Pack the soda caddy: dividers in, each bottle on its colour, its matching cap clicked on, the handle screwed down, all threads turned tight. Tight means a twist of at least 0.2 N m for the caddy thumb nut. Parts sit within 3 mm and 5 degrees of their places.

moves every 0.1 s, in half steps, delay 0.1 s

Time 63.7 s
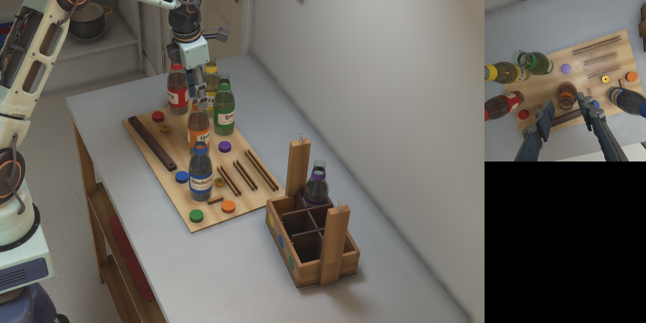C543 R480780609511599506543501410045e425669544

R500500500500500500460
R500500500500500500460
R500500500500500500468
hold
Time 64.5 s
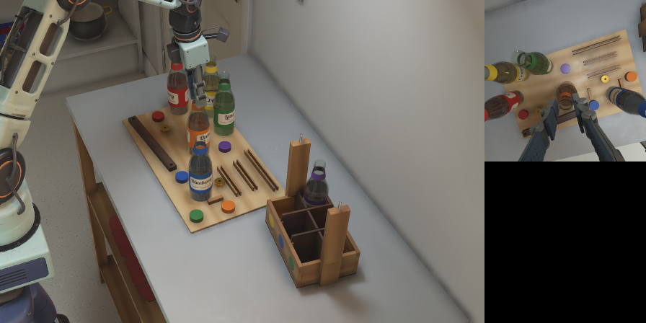C543 R481779609511599506543501410027e425668544

R527458459500492500500
R542464439500490500500
R551468426500488500500
R554468420500488500500
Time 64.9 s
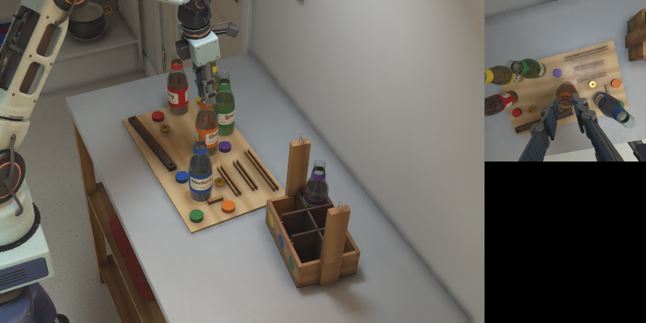C543 R488771599510599507548501413027e426664538

R556468416500488500500
R556468418500488500500
R556472418498488498500
R556472418498488498500
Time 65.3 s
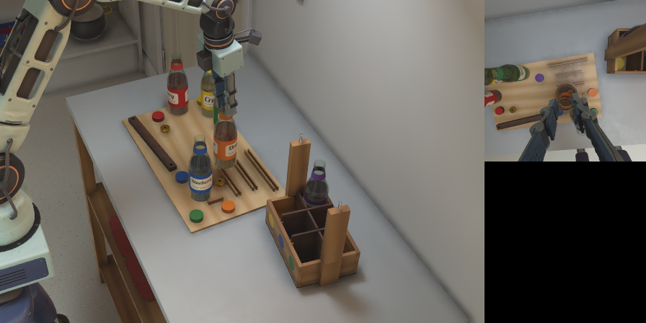C543 R500765581509599508556502417027e430660527

R554472418500488500500e514492467
R556470418500488500500
R558470418500488498500
R556472418500486498500
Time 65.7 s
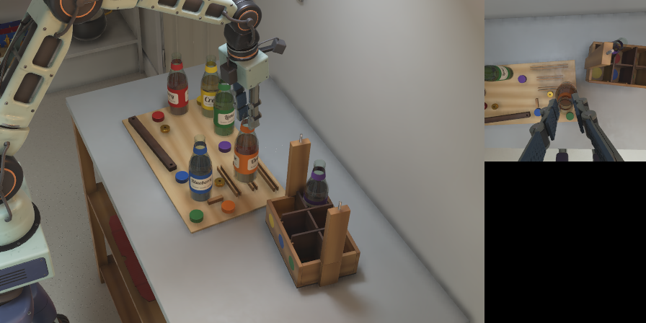C543 R512759563509599509564501423027e434658519

R558472418500486498500
R560476419498488500500
R565478425498488500500
R573482428500488498500
